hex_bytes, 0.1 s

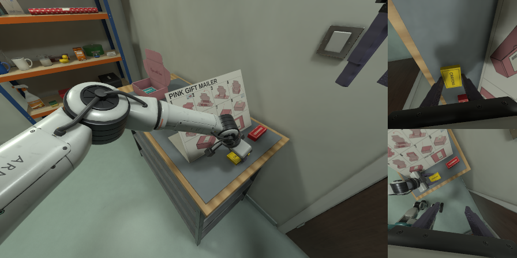R 360 119 287, 0 100 0, 100 0 0, 80. L 192 492 382, 39 87 30, -60 -1 80, 54. Base. Head 0 42. Camera 521, 0 67 74, 100 0 0

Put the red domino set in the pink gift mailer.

8A57CB8EA7E587188F65776F8127007C780179DA15800800800800800
